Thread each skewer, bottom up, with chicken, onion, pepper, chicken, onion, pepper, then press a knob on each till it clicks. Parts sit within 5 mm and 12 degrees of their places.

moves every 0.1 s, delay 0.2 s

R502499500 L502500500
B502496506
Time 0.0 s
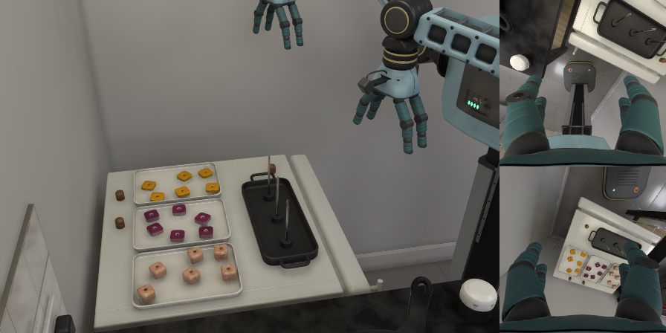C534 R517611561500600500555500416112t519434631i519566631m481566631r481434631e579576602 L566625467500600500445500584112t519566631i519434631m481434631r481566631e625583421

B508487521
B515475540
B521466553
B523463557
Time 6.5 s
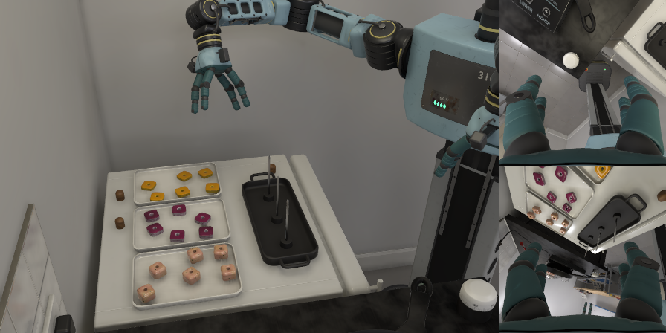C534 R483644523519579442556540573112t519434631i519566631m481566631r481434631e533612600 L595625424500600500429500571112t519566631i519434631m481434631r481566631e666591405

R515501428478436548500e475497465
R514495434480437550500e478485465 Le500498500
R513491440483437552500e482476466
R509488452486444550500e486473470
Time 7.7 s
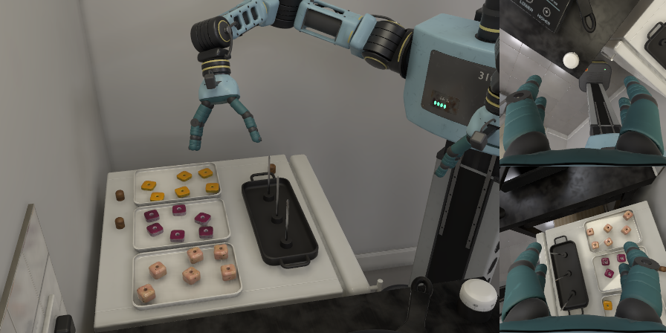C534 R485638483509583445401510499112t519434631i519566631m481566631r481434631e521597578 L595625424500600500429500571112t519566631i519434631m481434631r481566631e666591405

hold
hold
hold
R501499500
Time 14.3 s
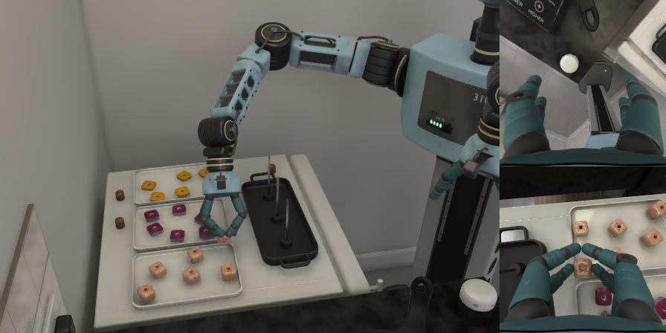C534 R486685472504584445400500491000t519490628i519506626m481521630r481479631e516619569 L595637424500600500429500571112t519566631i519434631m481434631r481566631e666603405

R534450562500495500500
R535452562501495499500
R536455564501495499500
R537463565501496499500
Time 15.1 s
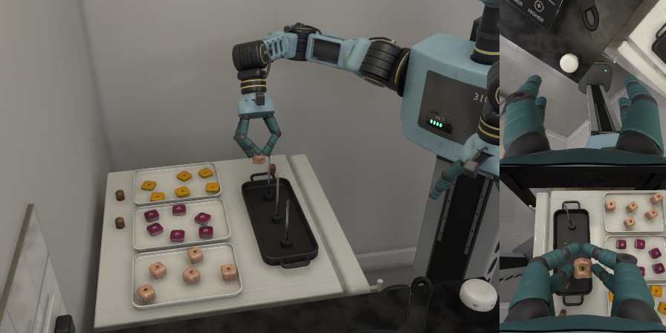C534 R507659510508583445401499483000t519490628i519506626m481521630r481479631e538635604 L595637424500600500429500571112t519566631i519434631m481434631r481566631e666603405

R510509516
R505507506501499499500
hold
hold
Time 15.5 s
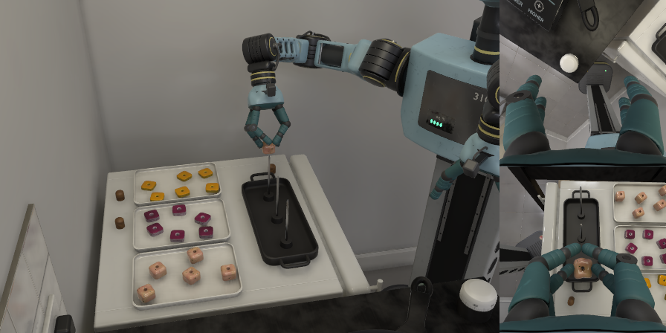C534 R511662517509584446402499482000t519490628i519506626m481521630r481479631e544641608 L595637424500600500429500571112t519566631i519434631m481434631r481566631e666603405

R501500501
hold
hold
hold
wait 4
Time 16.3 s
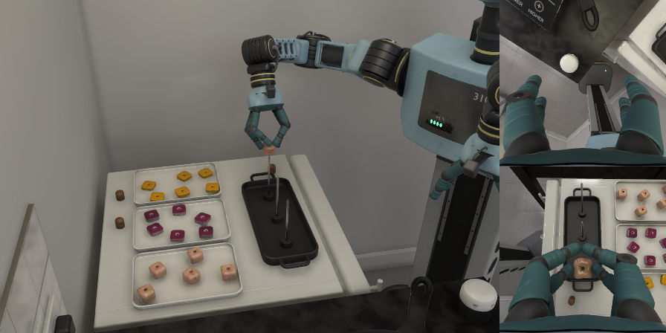C534 R511662518510584446402500481000t519490628i519506626m481521630r481479631e544641608 L595637424500600500429500571112t519566631i519434631m481434631r481566631e666603405

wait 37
R502501500500503500500
R503503499500505500500
R503507499
R503509500500503500500
R502512500
R501513501
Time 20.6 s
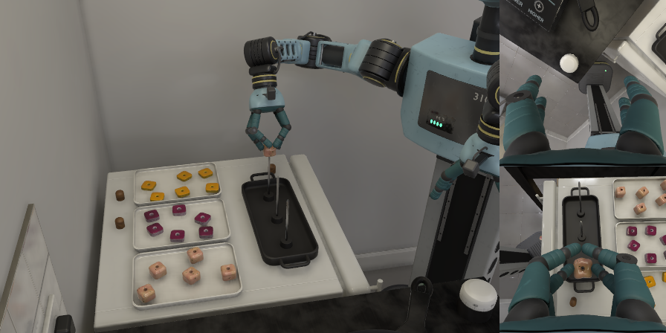C534 R511664517508584446401500486000t519490628i519506626m481521630r481479631e546642609 L595637424500600500429500571112t519566631i519434631m481434631r481566631e666603405

R501513500
R501511500
hold
hold
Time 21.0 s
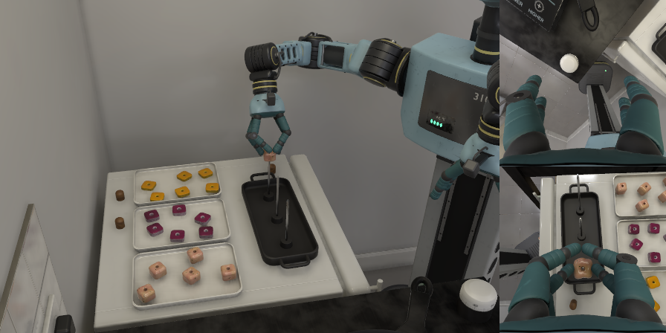C534 R511668517507584446401500486000t519490628i519506626m481521630r481479631e547642609 L595637424500600500429500571112t519566631i519434631m481434631r481566631e666603405

hold
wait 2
R502499500t500499500i500501500m500486495r500514495
R502497500t500493502i500508503m500493498r500507498
R502493500t500486503i500516504m500502500r500498499
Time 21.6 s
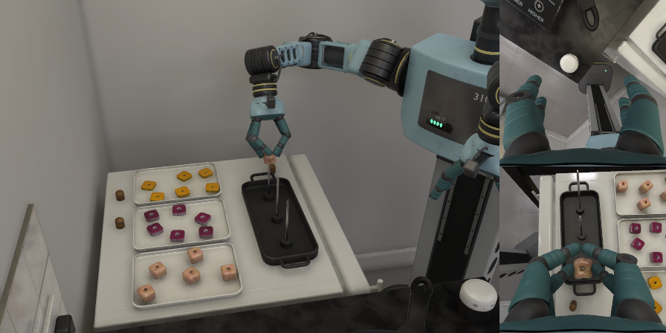C534 R511668517508584446401500486000t519490628i519506626m481521630r481479631e547642609 L595637424500600500429500571112t519566631i519434631m481434631r481566631e666603405

R501489500t500485503i500518504m500505501r500494500e496501497
R501484499m500505501
R502483499r500496500
R501486499m500502500
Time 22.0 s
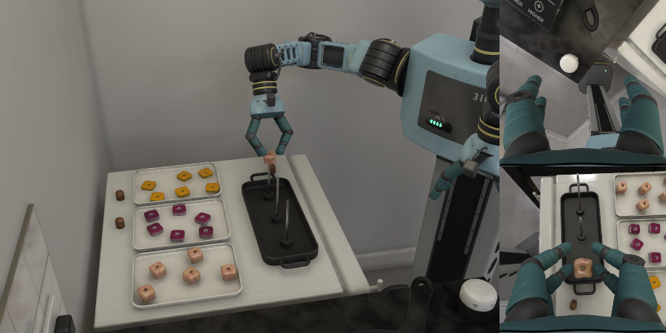C534 R511666517508584446401500486032t519475631i519523630m481525631r481475631e546642609 L595637424500600500429500571112t519566631i519434631m481434631r481566631e666603405

Rr500499500
R501496500
hold
hold
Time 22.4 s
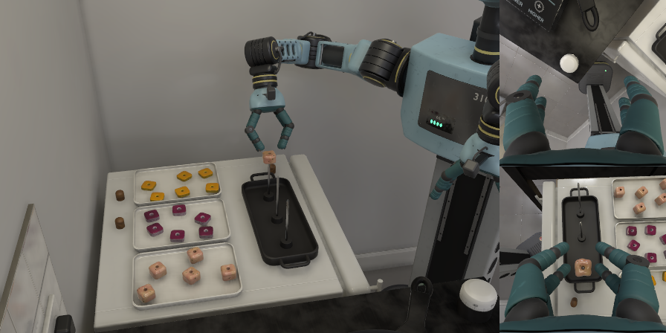C534 R511663517508584446401500486036t519474631i519526631m481527631r481473631e545642608 L595637424500600500429500571112t519566631i519434631m481434631r481566631e666603405

R501500500t500506500i500495500m500494500r500505500
R501502500t500512500i500489500m500488500r500511500
R501503500t500512500i500489500m500488500r500511500
R501505500t500505500i500496500m500495500r500506500
R502509500t500503500i500496500m500496500r500504500
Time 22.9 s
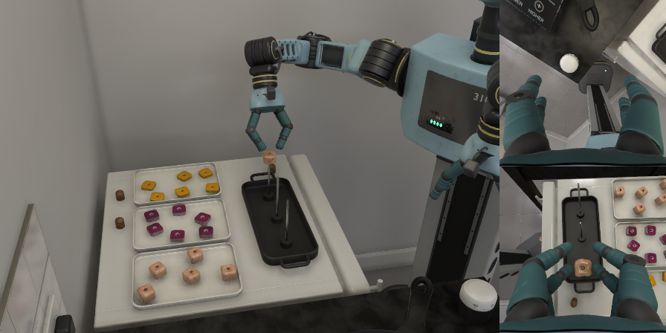C534 R511663517508584446401500486018t519484631i519518631m481518631r481481631e545642608 L595637424500600500429500571112t519566631i519434631m481434631r481566631e666603405

R502514500t500502499i500498499m500497499
R502524500t500506498i500492498m500492497r500507498
R501534501t500501500i500499500m500497499r500501500e507505503
R502543501t500503499i500495498m500492497r500505498e509506504
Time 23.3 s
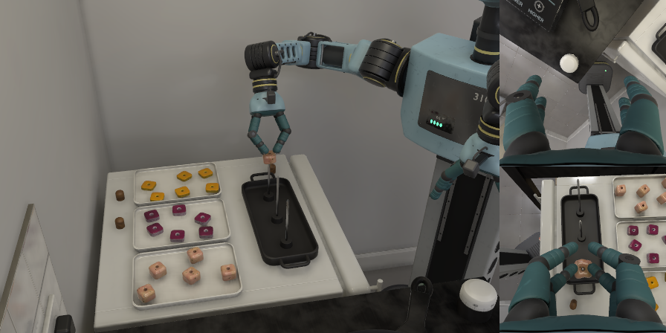C534 R511667517507584446401500486010t519488630i519513630m481515631r481485631e546642609 L595637424500600500429500571112t519566631i519434631m481434631r481566631e666603405

R501548501t500503499i500495498m500491497r500507497e508507503
R501549501t500498501i500502502m500499501r500502501
R501548501i500504502m500498500
R501541501e501492503
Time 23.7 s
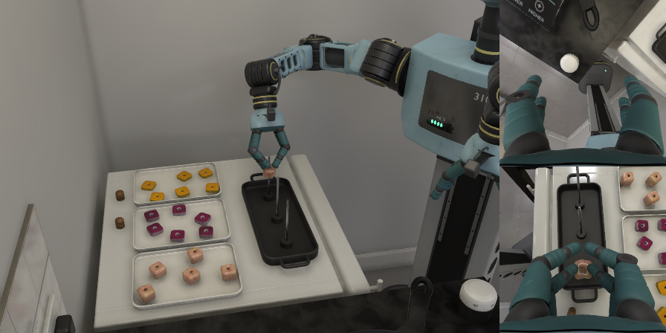C534 R511680516508584446401500486003t519490630i519509629m481515631r481485630e548644610 L595637424500600500429500571112t519566631i519434631m481434631r481566631e666603405

R501533501m500498500e498487502
R501521501t500499500r500502500e497488501
Rm500497500
Rr500503500
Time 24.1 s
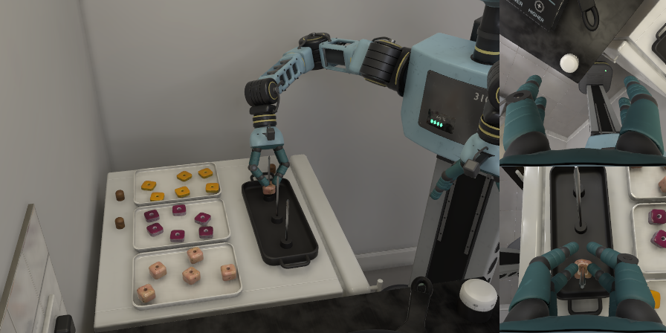C534 R511691517508584446401500486011t519487631i519513631m481515631r481485632e548641611 L595637424500600500429500571112t519566631i519434631m481434631r481566631e666603405

Rr500503499
hold
Rm500496499
Rt500494500i500506500m500502499r500497499
R501499500t500482500i500518500m500516499r500483499
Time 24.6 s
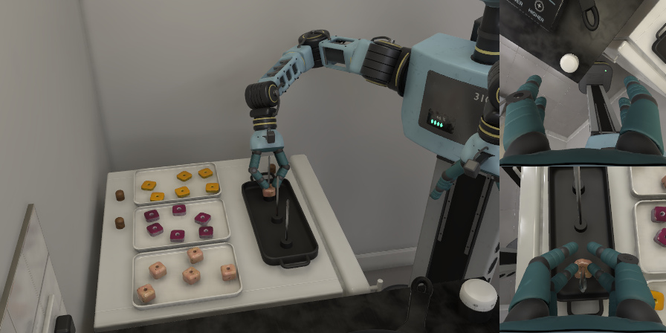C534 R511691517507584446401500486011t519486631i519514631m481515632r481485632e548640611 L595637424500600500429500571112t519566631i519434631m481434631r481566631e666603405

R502494500t500480500i500520500m500524499r500476499
R502483501m500526499r500474499
R501470500i500508500m500511500r500490500
R500451499500503500500m500502500r500499500
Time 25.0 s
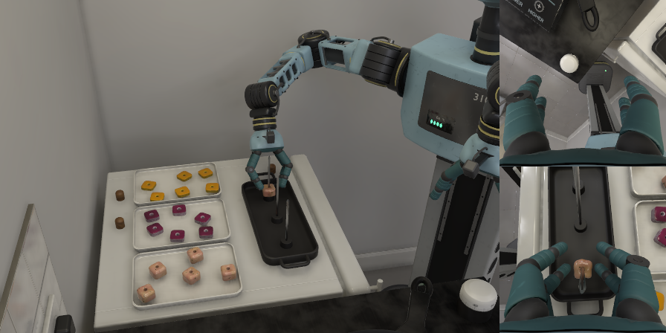C534 R511690517508584446401500486048t519467631i519531631m481534631r481465631e548640611 L594637424500600500429500571112t519566631i519434631m481434631r481566631e666603405

R496437495500507500500m500497501e492498496
R485435483500513500500e477491486 L502500500
R472443470500517500500r500502500
R458463455500520500500m500499500
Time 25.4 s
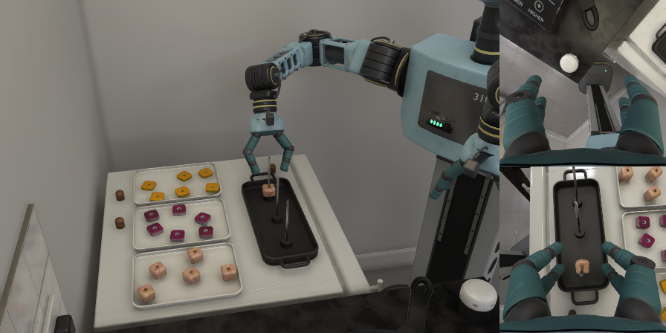C534 R510674515504584446400500492053t519465631i519534631m481536631r481464631e547639610 L595637424500600500429500571112t519566631i519434631m481434631r481566631e666603405

R449483445500523500500
R445502440500525501500
R444513438499526501500
R444520439499527501500
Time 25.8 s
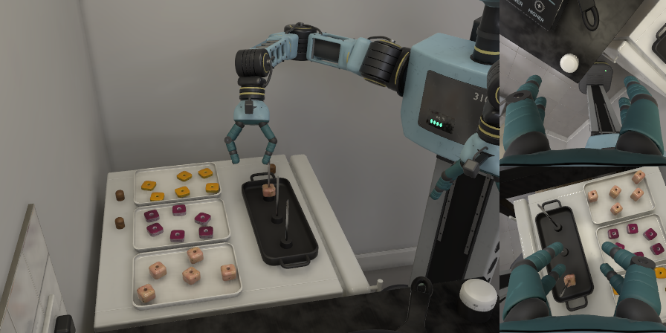C534 R495665501493585447401501515053t519465631i519535631m481535631r481465631e531629599 L595637424500600500429500571112t519566631i519434631m481434631r481566631e666603405

R444524439499527501500e465474432
R444526440499527502500e470477426
R444527440499527502500
R444527441499526502500
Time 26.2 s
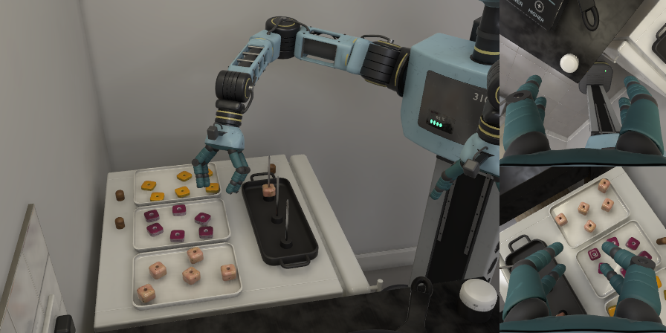C534 R476672482479585451409502542053t519465631i519535631m481535631r481465631e519620579 L595637424500600500429500571112t519566631i519434631m481434631r481566631e666603405

R444527441499525502500
R445528442499523502500
R449528445500521502500
R460529455500516502500
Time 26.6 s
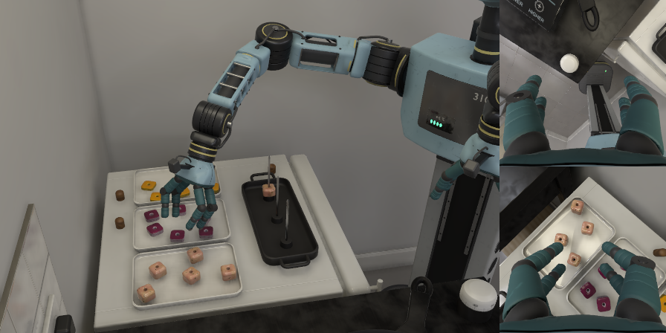C534 R458681464467585459423501564053t519465631i519535631m481535631r481465631e514619552 L595637424500600500429500571112t519566631i519434631m481434631r481566631e666603405

R471529467499512502500
R484525481
R492519492499504502500
hold
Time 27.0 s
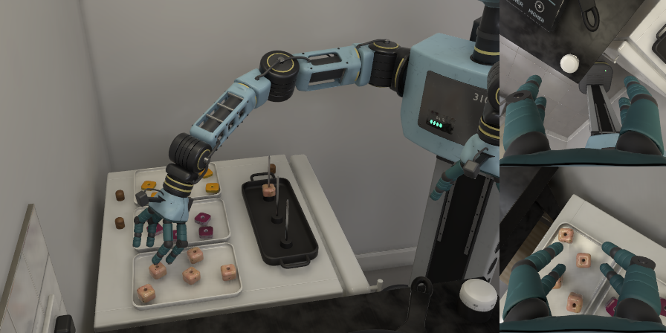C534 R446689452461585464434501575053t519465631i519535631m481535631r481465631e518628529 L595637423500600500429500571112t519566631i519434631m481434631r481566631e666603405

R500505501
hold
hold
hold
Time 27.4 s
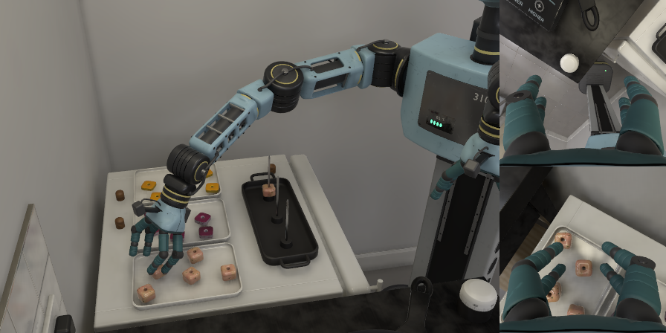C534 R445692452459584464435501576053t519465631i519535631m481535631r481465631e519630527 L595637424500600500429500571112t519566631i519434631m481434631r481566631e666603405

hold
hold
hold
R501499502
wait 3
R502506503t500506500i500494500m500494500r500506500
R502512504501501501500t500512500i500488500m500488500r500512500
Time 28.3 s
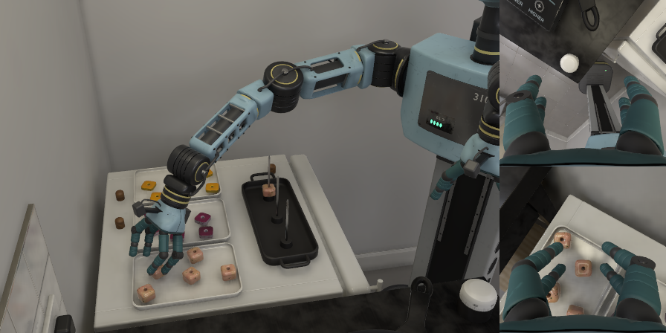C534 R445692452459584464435500576053t519465631i519535631m481535631r481465631e519630527 L595637424500600500429500571112t519566631i519434631m481434631r481566631e666603405

R502515504t500512500i500488500m500488500r500512500
R502514503t500512500i500488500m500488500r500512500
R502510502t500510500i500489500m500488500r500512500
R502507502t500502499i500496499m500495499r500504499
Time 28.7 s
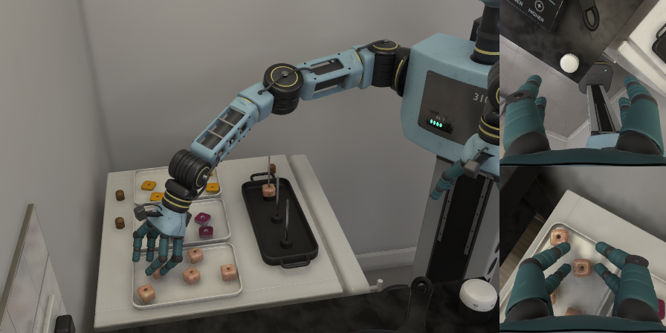C534 R445696452458584465436499576028t519478631i519523631m481523631r481477631e519632527 L595637424500600500429500571112t519566631i519434631m481434631r481566631e666603405

Rt500503498i500493497m500490496r500508497
Rt500505497i500489495m500485494r500514495
Rt500506497i500489495m500484494r500515494
Rr500515495
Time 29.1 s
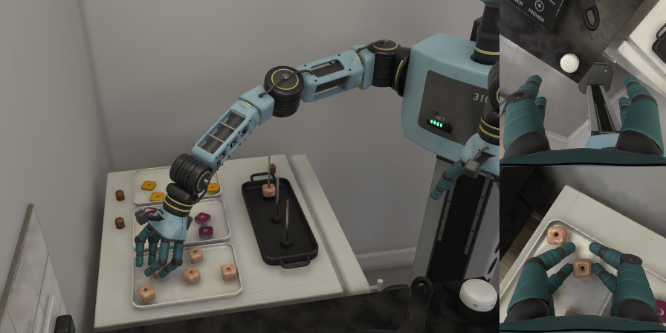C534 R445698453458584465436499576013t519485629i519513629m481521631r481478631e519633526 L595637424500600500429500571112t519566631i519434631m481434631r481566631e666603405

Ri500497499
hold
R502498501
R504489502
R508477505500501500500
R522465515500504500500
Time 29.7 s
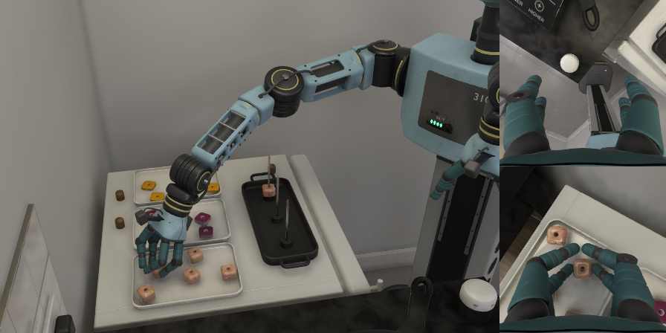C534 R445698453458584466436499576002t519488627i519506626m481520631r481479630e519632527 L595637424500600500429500571112t519566631i519434631m481434631r481566631e666603405

R538459527500508500500e488451551
R554460538500511500500e490454564
R563463545500513499500e495463565
R567466548500515499500
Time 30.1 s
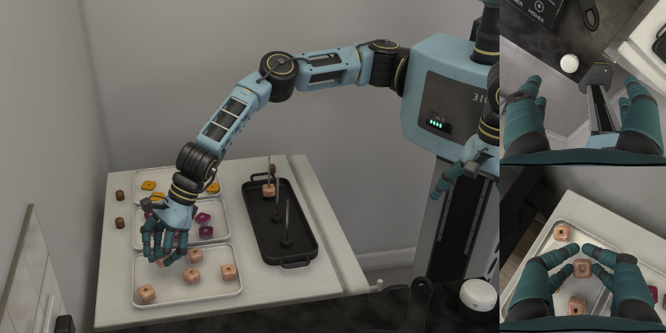C534 R452688457456584467439499579002t519488627i519506626m481520631r481479630e515619540 L595637424500600500429500571112t519566631i519434631m481434631r481566631e666603405

R567467547500516499500
R568467547500517500500
R568467547500518500500
R568467547500518500500
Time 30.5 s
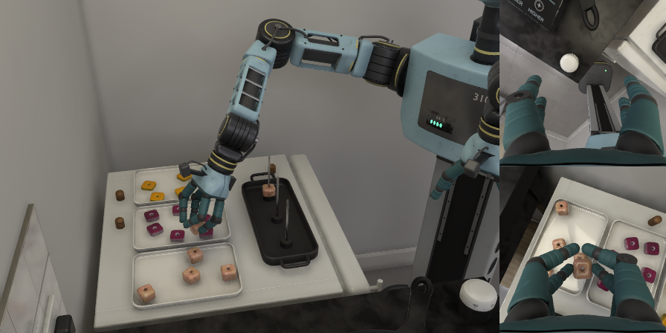C534 R472678471452584474452500588002t519488627i519506626m481520631r481479630e516612560 L595637424500600500429500571112t519566631i519434631m481434631r481566631e666603405

R568467547501517499500e509491532
R567468547501516499500e509492527
R564471545501514499500e509492523
R555478539501511500500
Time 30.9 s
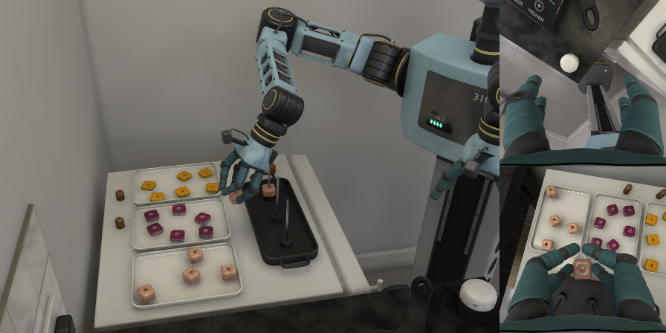C534 R493668485448583482469501595002t519488627i519506626m481520631r481479630e519610571 L595637424500600500429500571112t519566631i519434631m481434631r481566631e666603405

R543486532502508500500
R528496521
R515502511
R507504505501502499500
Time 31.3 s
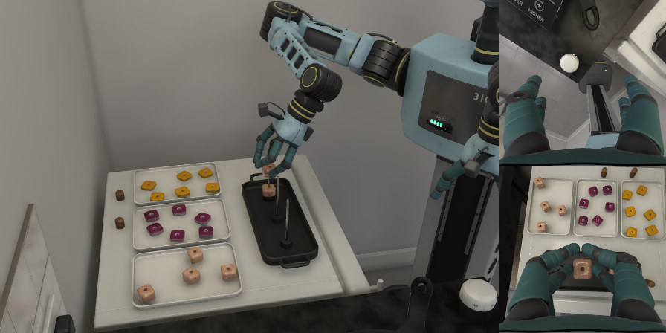C534 R510661496446583488480500598002t519488627i519506626m481520631r481479630e521609577 L595637424500600500429500571112t519566631i519434631m481434631r481566631e666603405

R503503502
hold
R501500501
hold
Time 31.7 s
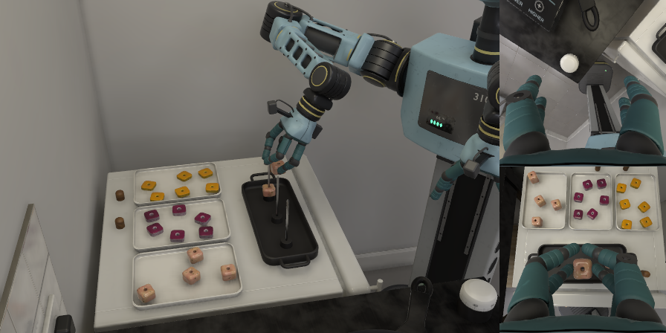C534 R512662498446584490482500598002t519488627i519506626m481520631r481479630e521609577 L595637424500600500429500571112t519566631i519434631m481434631r481566631e666603405

hold
hold
hold
R500500500
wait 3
R501499500
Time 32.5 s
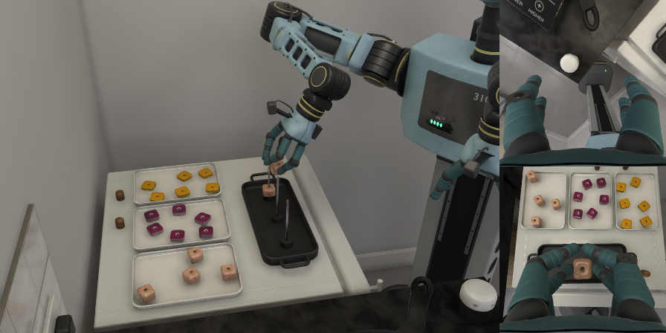C534 R512663498446584490482499598002t519488627i519506626m481520631r481479630e520609577 L595637424500600500429500571112t519566631i519434631m481434631r481566631e666603405

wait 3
R501501500500499500500
R501504500499498500500
R501507500
R501510500
R501512500
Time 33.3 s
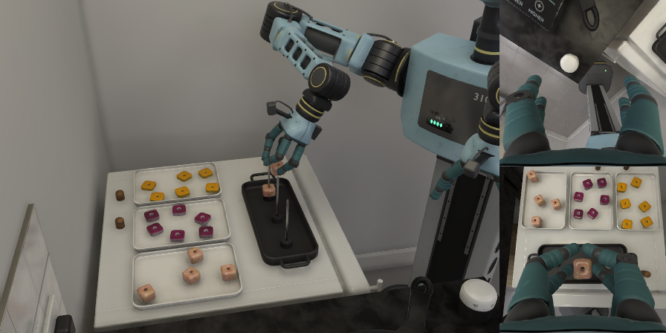C534 R512663498447584490481500598002t519488627i519506626m481520631r481479630e520610577 L595637424500600500429500571112t519566631i519434631m481434631r481566631e666603405

R501513500
R501512500
R501511501
hold
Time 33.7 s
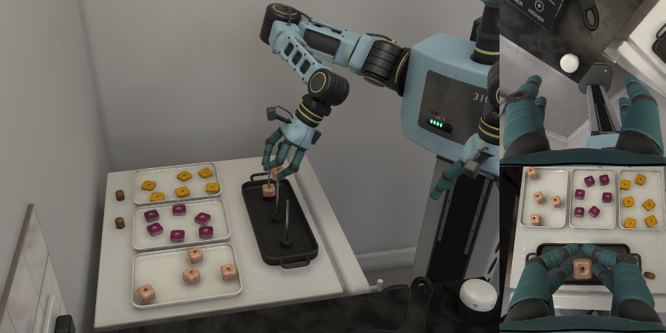C534 R512667498446584489480500598002t519488627i519506626m481520631r481479630e520611576 L595637424500600500429500571112t519566631i519434631m481434631r481566631e666603405

hold
hold
hold
R501501500
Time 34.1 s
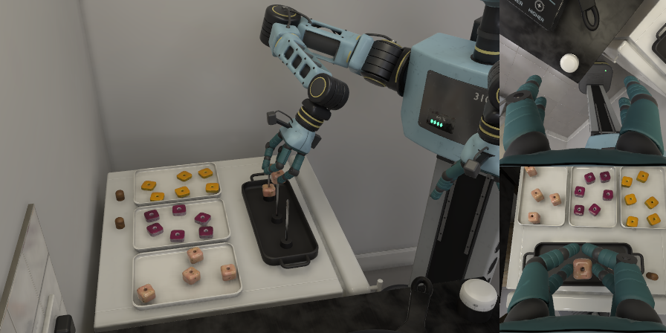C534 R512669498447584489480500598002t519488627i519506626m481520631r481479630e520612576 L595637424500600500429500571112t519566631i519434631m481434631r481566631e666603405

hold
Ri500501500
R501499500t500497501i500504501m500490496r500510496
R501497500t500491503i500513504m500498499r500502499
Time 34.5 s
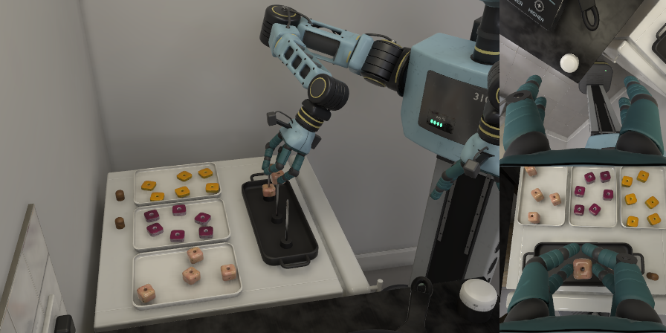C534 R512669498447584489480500598002t519488627i519506626m481520631r481479630e520612576 L595637424500600500429500571112t519566631i519434631m481434631r481566631e666603405

R500493500t500486503i500518504m500505500r500496500
R500488500t500488503i500516504m500505501r500495501
R500483501i500510502m500505501r500495501
R500481501
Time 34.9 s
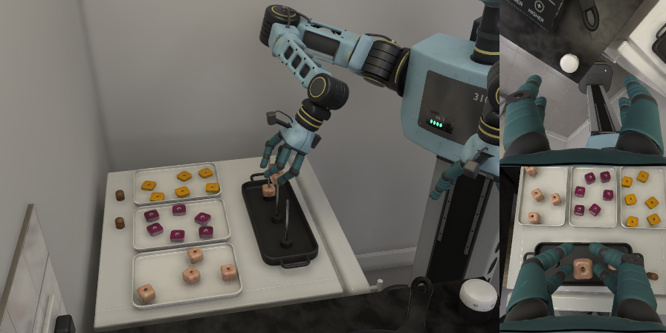C534 R512668497447584489480500598030t519476631i519522630m481524631r481476630e520611576 L595637424500600500429500571112t519566631i519434631m481434631r481566631e666603405

R500484500m500501500r500499500
hold
hold
hold
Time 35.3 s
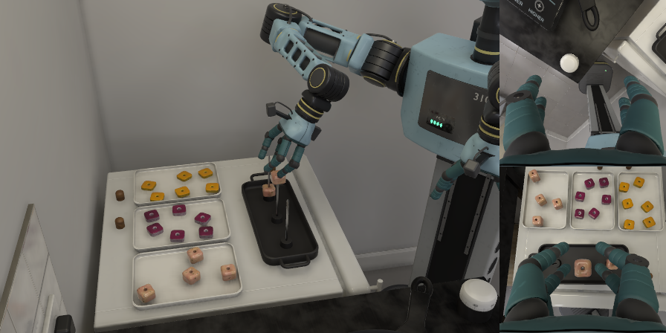C534 R511663498447584489480500598037t519473631i519526631m481527631r481473631e520610577 L595637424500600500429500571112t519566631i519434631m481434631r481566631e666603405

hold
R502501501t500506500i500495500m500495500r500505500
R502502501t500513500i500488500m500488500r500512500
R501504501i500488500m500488500r500512500
R501505501t500504499i500495499m500495499r500505499
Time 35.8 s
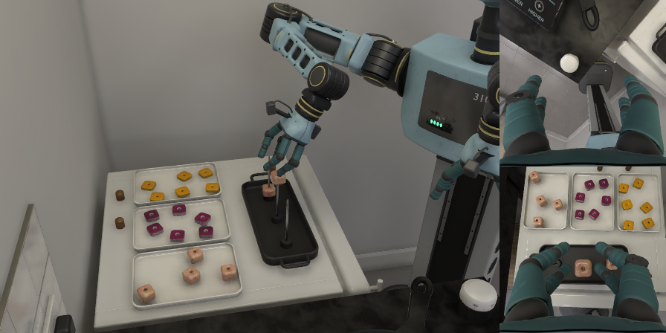C534 R511663497447584489480500598027t519479632i519522631m481522631r481478631e520610577 L595637424500600500429500571112t519566631i519434631m481434631r481566631e666603405

R501509501t500507497i500490496m500490496r500510497
R501514501t500503499i500497499m500497499r500502499
R501524501t500505499i500494499m500493499r500506499e498503496
R501535501t500506498i500492497m500492497r500508497e496509494
